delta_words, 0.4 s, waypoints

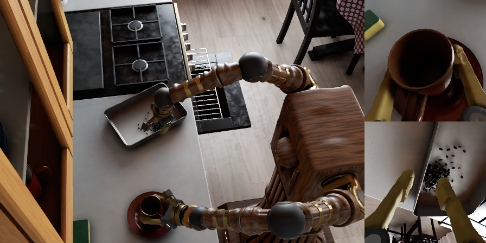R -78 1325 892, -11 98 17, -54 -21 82, 34. L -99 1353 571, -75 55 37, 44 0 90, 71. Camera 2330, 0 83 56, 100 0 0

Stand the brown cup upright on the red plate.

R right 0 L down 13 tipaway 0 close 10
